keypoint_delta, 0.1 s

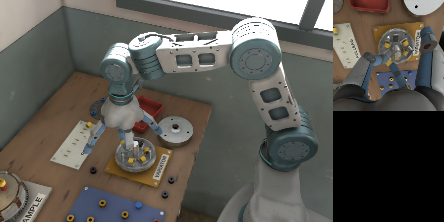R -85 661 569, 0 100 0, 37 0 -93, 10, tips 0 -14 158, 103 0 153, 0 16 157, -102 0 154. Camera 764, 4 69 72, 100 -5 0

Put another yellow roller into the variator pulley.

R501508501504500491496500509t500505498i500500500m500491496r500500500
